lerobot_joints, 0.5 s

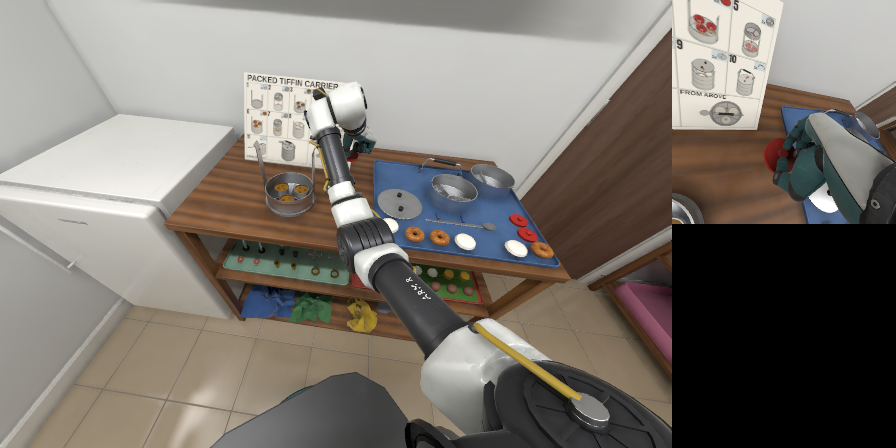R joints 68 7 64 -24 -96 54, 683 -368 135, 14 7 -99, 44 -90 0, 4, tips 17 33 106, 18 60 107, 6 43 68, -10 41 61, -21 40 55. Torso joints 233. Base. Head -25 40. Camera 137 -40 507, 60 -32 -74, -42 -91 6
{"j1.pos": 67.9, "j2.pos": 6.7, "j3.pos": 64.2, "j4.pos": -23.5, "j5.pos": -96.0, "j6.pos": 53.9, "grip.pos": 4, "thumb_x.pos": 17.4, "thumb_y.pos": 32.9, "thumb_z.pos": 106.0, "index_x.pos": 18.2, "index_y.pos": 59.5, "index_z.pos": 107.3, "middle_x.pos": 6.0, "middle_y.pos": 43.4, "middle_z.pos": 68.3, "ring_x.pos": -9.7, "ring_y.pos": 40.9, "ring_z.pos": 61.1, "little_x.pos": -21.4, "little_y.pos": 40.3, "little_z.pos": 55.1, "t1.pos": 232.8, "forward.pos": 0.0, "left.pos": 0.0, "turn_left.pos": 0.0, "pan.pos": -25.1, "tilt.pos": 40.0}

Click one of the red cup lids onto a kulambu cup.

{"j1.pos": 78.7, "j2.pos": -5.0, "j3.pos": 49.7, "j4.pos": -32.0, "j5.pos": -94.5, "j6.pos": 59.7, "grip.pos": 2, "thumb_x.pos": 17.4, "thumb_y.pos": 32.8, "thumb_z.pos": 105.1, "index_x.pos": 18.3, "index_y.pos": 58.2, "index_z.pos": 106.7, "middle_x.pos": 6.0, "middle_y.pos": 43.4, "middle_z.pos": 68.2, "ring_x.pos": -9.8, "ring_y.pos": 41.0, "ring_z.pos": 61.7, "little_x.pos": -21.2, "little_y.pos": 40.4, "little_z.pos": 55.1, "t1.pos": 232.8, "forward.pos": 0.0, "left.pos": -0.1, "turn_left.pos": 0.0, "pan.pos": -25.2, "tilt.pos": 40.0}
